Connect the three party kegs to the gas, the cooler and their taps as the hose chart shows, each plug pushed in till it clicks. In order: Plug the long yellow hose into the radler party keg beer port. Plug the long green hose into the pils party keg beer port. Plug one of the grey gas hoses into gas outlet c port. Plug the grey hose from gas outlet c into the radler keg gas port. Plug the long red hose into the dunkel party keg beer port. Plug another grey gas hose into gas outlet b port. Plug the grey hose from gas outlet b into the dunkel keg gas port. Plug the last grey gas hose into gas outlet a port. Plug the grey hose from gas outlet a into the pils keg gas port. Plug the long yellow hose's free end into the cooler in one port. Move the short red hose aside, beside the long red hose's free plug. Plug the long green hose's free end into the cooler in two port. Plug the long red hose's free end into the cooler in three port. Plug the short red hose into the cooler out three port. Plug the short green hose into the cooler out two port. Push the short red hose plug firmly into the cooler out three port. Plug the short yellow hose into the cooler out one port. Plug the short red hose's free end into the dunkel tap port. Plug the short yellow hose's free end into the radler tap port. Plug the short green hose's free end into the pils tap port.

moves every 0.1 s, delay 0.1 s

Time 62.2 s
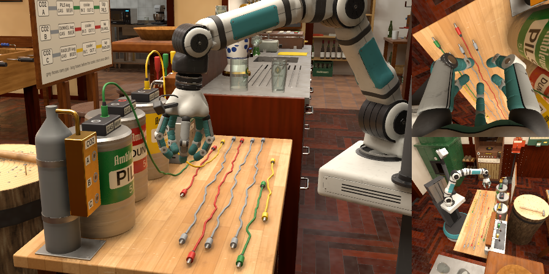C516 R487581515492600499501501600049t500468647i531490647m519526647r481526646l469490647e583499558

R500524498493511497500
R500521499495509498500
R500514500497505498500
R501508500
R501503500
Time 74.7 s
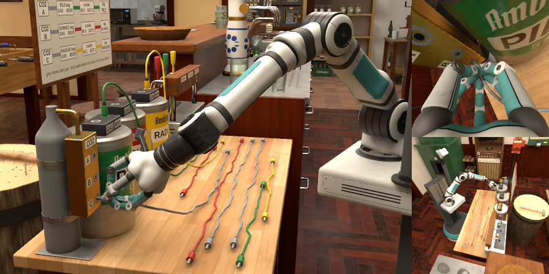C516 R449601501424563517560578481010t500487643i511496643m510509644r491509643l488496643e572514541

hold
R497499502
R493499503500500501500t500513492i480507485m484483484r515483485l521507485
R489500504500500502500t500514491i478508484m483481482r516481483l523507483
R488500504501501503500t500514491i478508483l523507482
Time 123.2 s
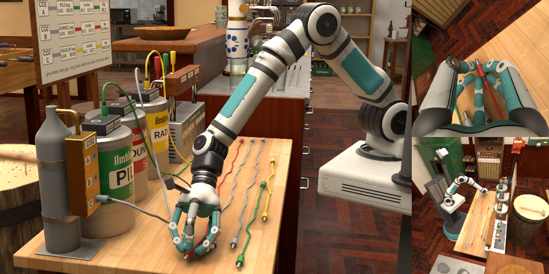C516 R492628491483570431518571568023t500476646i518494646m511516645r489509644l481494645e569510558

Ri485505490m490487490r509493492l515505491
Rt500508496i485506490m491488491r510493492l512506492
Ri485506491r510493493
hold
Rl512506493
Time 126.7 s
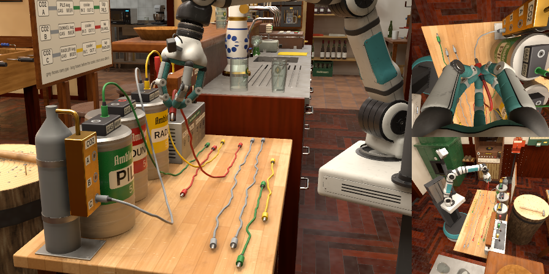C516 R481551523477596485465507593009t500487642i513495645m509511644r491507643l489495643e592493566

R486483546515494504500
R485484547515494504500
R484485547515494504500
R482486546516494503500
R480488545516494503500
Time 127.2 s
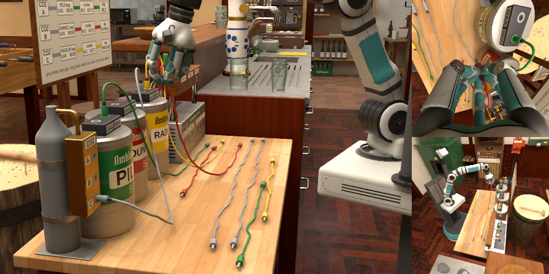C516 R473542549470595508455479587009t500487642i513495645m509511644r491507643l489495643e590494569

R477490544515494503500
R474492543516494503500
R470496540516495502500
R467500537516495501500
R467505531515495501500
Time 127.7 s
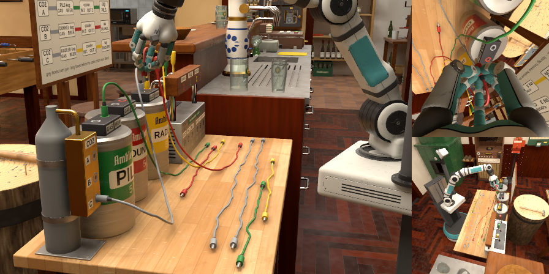C516 R459537574465588531447454572009t500487642i513495645m509511644r491507643l489495643e580499571

R469509525513496501500
R475512519510497501500
R482514514508498501500
R492514507
R498515502
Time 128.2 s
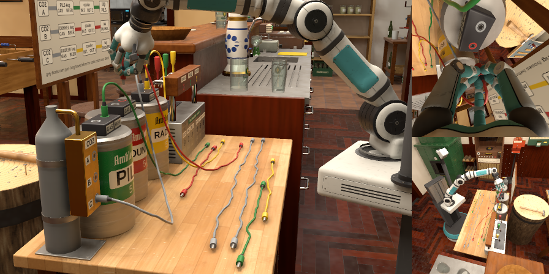C516 R443542587462580546443440557009t500487642i513495645m509511644r491507643l489495643e567508571

R502511500
R502508500
R502504500
R501502500
hold
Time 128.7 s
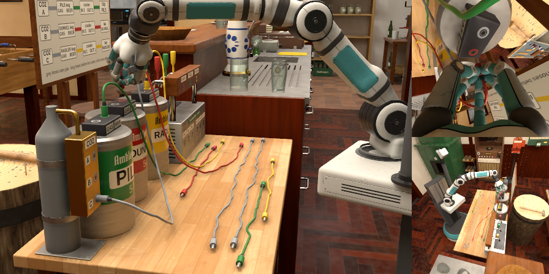C516 R442548588461579547443439556009t500487642i513495645m509511644r491507643l489495643e568508571

R502500500
R502499500
hold
hold
hold
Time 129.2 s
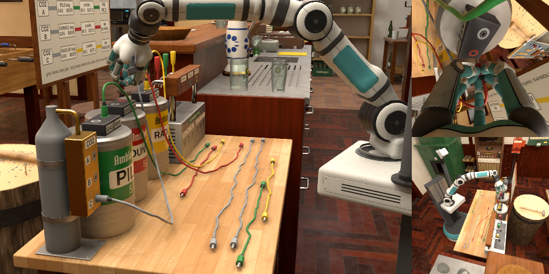C516 R442549588461579547444439556009t500487642i513495645m509511644r491507643l489495643e568508571

R502504500501498498500
R502508500500496497500
R501508500500497498500
R502504501i483507489
R502503500
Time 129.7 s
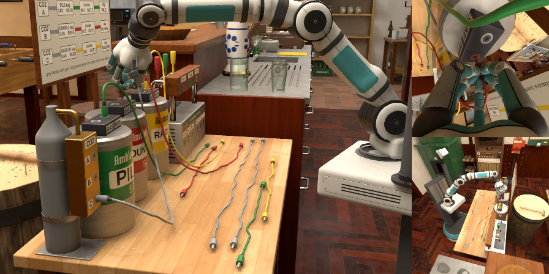C516 R442552587462580546440441554009t500487642i513495645m509511644r491507643l489495643e567508571

R502502500
R502502500l514507491
R502501500t500506497
R501500500
R501500500
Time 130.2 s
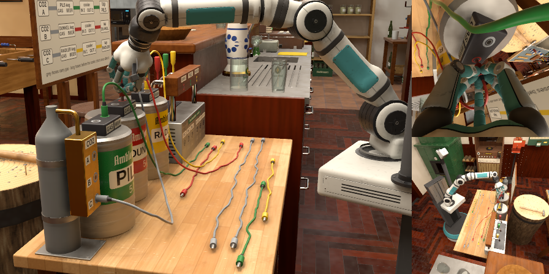C516 R442554587462580546440441553009t500487642i513495645m509511644r491507643l489495643e568508571

Rm489486490
hold
Rt500509495i480508486m487483487r513488489l517508488
R502503501t500513491i474509480m484479481r517483483l523509482
R502507501499500499500t500514491m483478480r517482482l524510481
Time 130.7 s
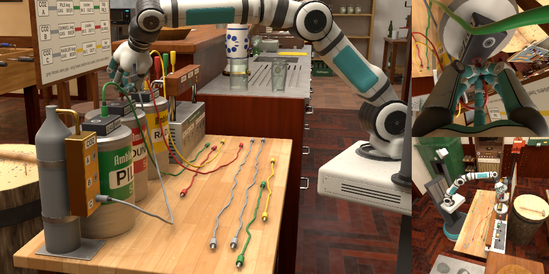C516 R442554587462580546440441553009t500487642i513495645m508511644r491507643l489495644e568508571

R501510501498500498500
R500514501498500498500i474509480
R501512501
R501513501i474509480
R501513500501500500500r518482482
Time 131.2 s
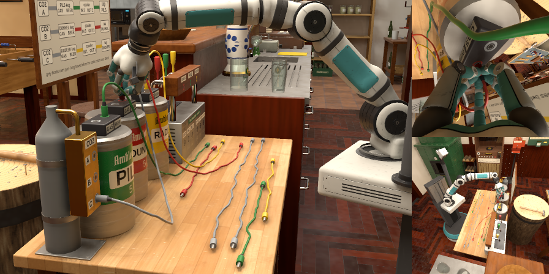C516 R442556587462581544439442554008t500489642i512496644m508511644r491507643l490496643e567508571

R502513500502500501500
R503510499503500502500
R503509499503500501500
R502506499
R501501500499500498500
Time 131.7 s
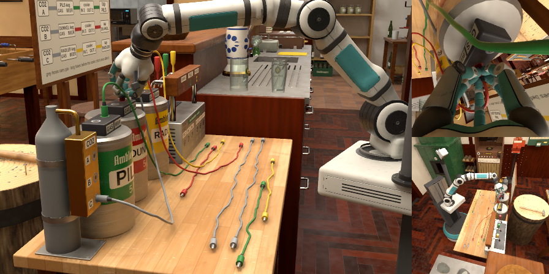C516 R443557587459578548442438552008t500490641i512497644m508512645r491508643l490496643e569507571

R501497501497500497500
R501494501
R501494500499500499500
R502495500
hold
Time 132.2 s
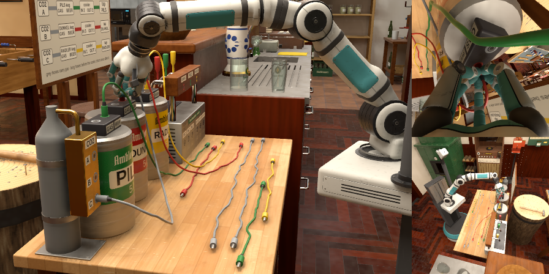C516 R442557587462580546439441553007t500489642i512495645m508511645r490506643l490496643e568508571

hold
R502495500
R502496500t500511493i475509481m484479481r516484484l522508483
R502497500t500503498i487505490m491489490r509493492l511505492
R502498500t500490503i504500499m502504499r498508501l494499500
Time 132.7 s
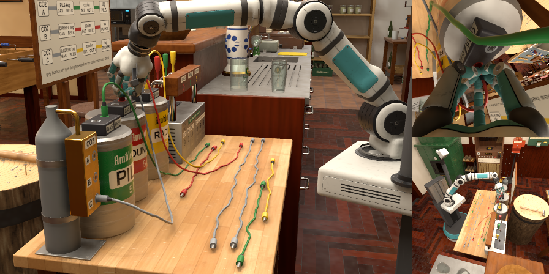C516 R442557587462581546439441553007t500489642i512495645m508510645r490505643l490496643e568508571

Rt500485505i513497502m507511502r493515504l485496503
Rt500484504i514496502m508512502r492517504l483496503
Rt500491502r494516503l487497503
R501500500t500497500i505499501m503504501r496512502l495499501
hold
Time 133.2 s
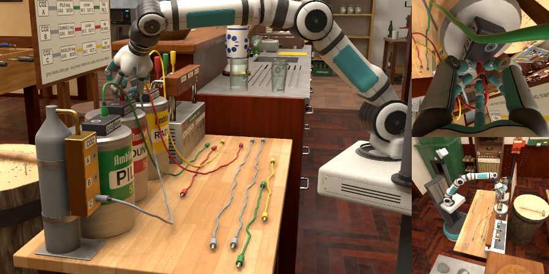C516 R442556587462580546440441553038t500472646i525492646m515521646r483521646l474492646e568508571

Rt500501500l501500500
Ri499500500m500499500r500502500
Rr501500500
R502497500t500496500i503499500m502503500r498502500l496499500
R504493497t500494500i505498500m503504500r497503500l495498500
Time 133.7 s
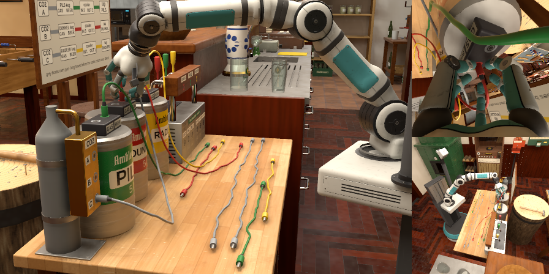C516 R442557587462580546439441553042t500473646i526492647m516522646r482527647l474492646e568508571

R508486493t500495500
R511479489r498503500
R514473486r499501500l499500500
R515469484
R519470482499501500500r501498500
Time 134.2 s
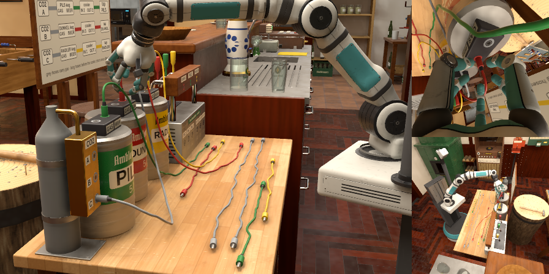C516 R446548583462580546440441553051t500467646i531490647m519526647r479530647l469490646e571505570

R525476481497502500500r501497500
R532483480495504501500
R539492476492506501500r501498500
R542502473490508500500
R540512471489509499500
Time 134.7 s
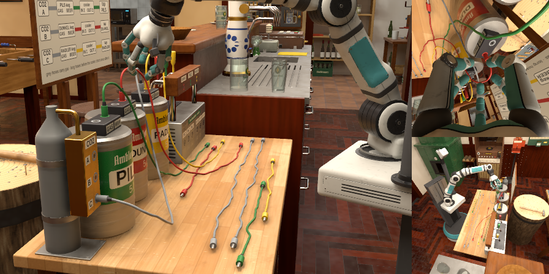C516 R460538571463583542444444561050t500467646i531490647m519526647r480527647l469490646e583497568

R535521470489510498500
R531528469489511497500
R527532469489511496500
R525533470490511496500
R523535470490511496500
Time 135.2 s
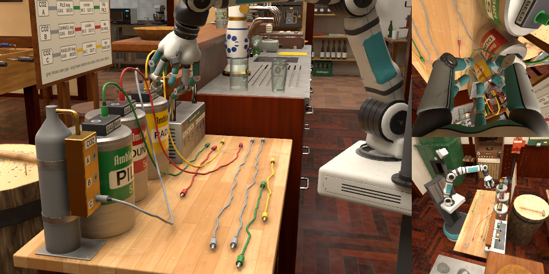C516 R478551554473591531455460580049t500467646i531490647m519526647r481526647l469490646e593493567

R522536470490511496500
R521536470490511496500
R521536470490511496500
R521536470490511496500
R520537470490511496500
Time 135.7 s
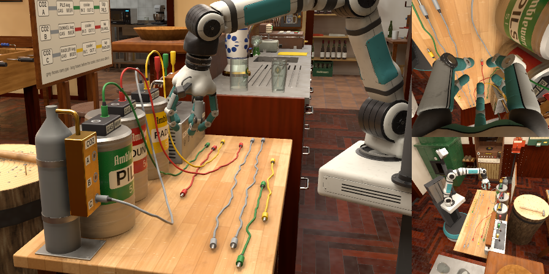C516 R490571537485597519472478593049t500467646i531490647m519526647r481526647l469490646e593493564

R519537470490511496500
R519538470490511496500
R518538471490511496500
R516539472490510496500
R514540475490510497500
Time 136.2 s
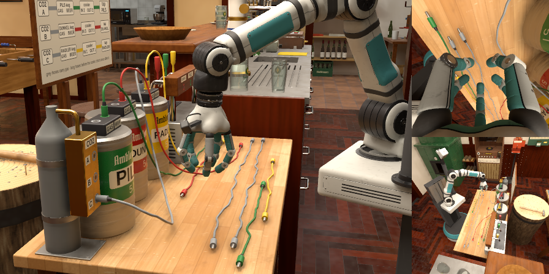C516 R500592520494600503491496600049t500467646i531490647m519526647r481526647l469490646e590495561

R510539479492509497500
R506535483493507498500
R502530488495506499500
R500524493496504499500
R500519496
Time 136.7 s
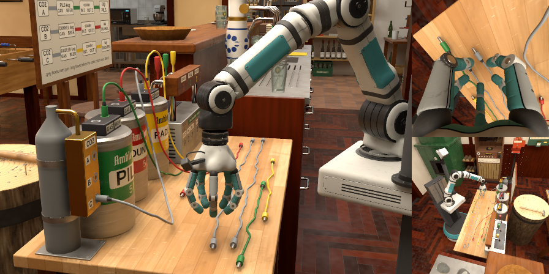C516 R505612509499600491507509599049t500467646i531490647m519526647r481526647l469490646e584499556

R500515498
R501510499
R501506500
R501502500
hold
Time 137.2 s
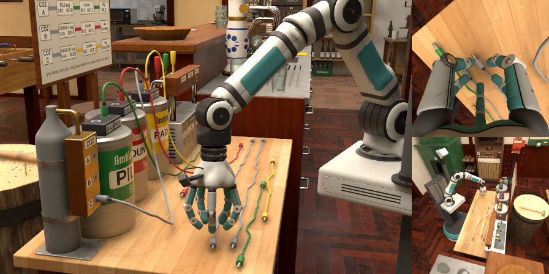C516 R504620507499599489509511599049t500467646i531490647m519526647r481526647l469490646e581502554

hold
R502509501
R503519501
R502520501
R501515500
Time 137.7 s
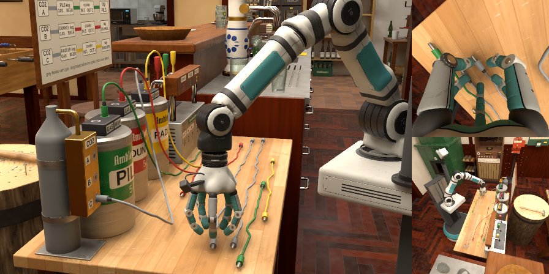C516 R505624507499599489509511599049t500467646i531490647m519526647r481526647l469490646e579503553

R500510501
R501507501
R501504501
Rt500501500i498501500m499499500r502498500l501500500
Rt500505500i495502500m497496500r503495500l505501500
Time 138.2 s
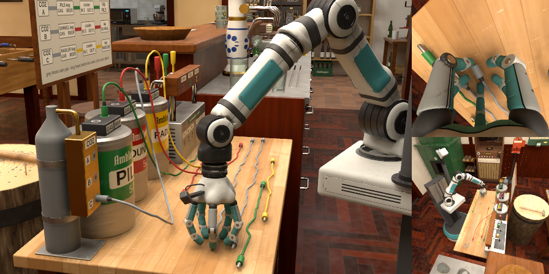C516 R505629508499599488508512599049t500467646i531490647m519526647r481526647l469490646e577505552

Rt500508500i492503500m495493500r505492500l508502500
R501503501500500500500t500511500i495502500m494492500r503495500l510503500
R502503502500500500500t500505500i495502500m497496500r504495500l505502500
R502504503500500500500t500507500i495501500m497497500l504502500
R502504502499500500500t500503499i498501499m498498499r502498499l502501499
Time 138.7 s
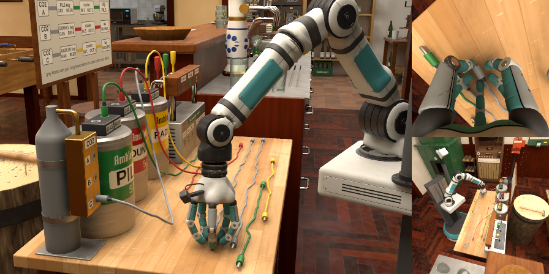C516 R504629507499599487508513599034t500473647i524492647m514519647r485520647l478493647e577505553

R502505502499500500500t500507497i494502497m496494497r504495497l507502497
R502505503499500500500t500507497i494502497m496494497r504495497l507502497
hold
R502504503501500499500
hold
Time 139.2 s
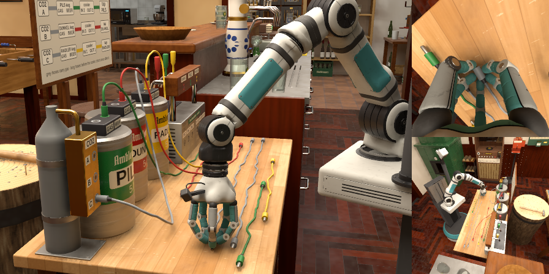C516 R504630507498599483508517598026t500473647i517495644m511514645r489515645l485495644e577504554

hold
R503503503494500500500i501499500m499499499r501498499l499500500
R503503505487500500500t500506498i502499501m499499500r501499499l499500501
R502502506484500501500t500504499m499500500l498499501
R501500505483500501500i502499501r500501501
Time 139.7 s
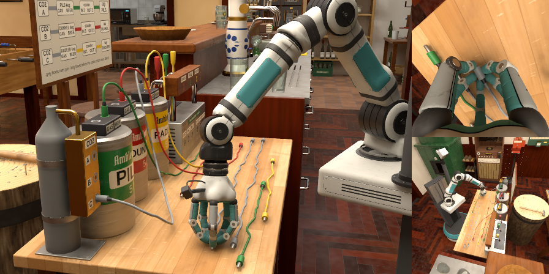C516 R505630508498596473508527596025t500475647i516494644m511514645r489515645l485495644e577503556

R502500504482500501500m500502501
R502500504482500501500i502500501r500502502l499500501
R501501504482500502500
R501501503482500502500t500503499r499502501
R501502503482500501500l499500500
